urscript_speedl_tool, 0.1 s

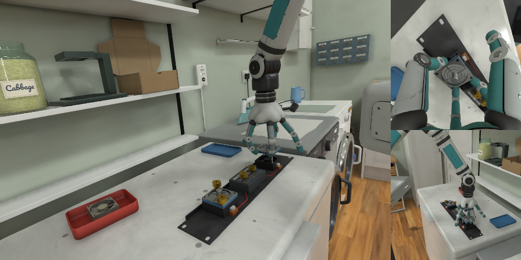R 203 246 656, 0 100 0, -66 0 -75, 63, tips 0 -40 146, 89 -29 145, 23 31 146, -23 31 146, -97 -32 142. Base. Camera 313, -3 24 97, 99 11 0

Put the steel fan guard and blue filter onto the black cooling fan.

speedl(in_tool([-0.005, 0.002, 0.031, -0.02, -0.03, 0.04]), a=5)
rq_move(178)
set_thumb([0.000, 0.000, 0.000])
set_index([0.000, 0.000, 0.000])
set_middle([0.000, 0.000, 0.000])
set_ring([0.000, 0.000, 0.000])
set_little([0.000, 0.000, 0.000])
set_base([0.000, 0.000, 0.00])
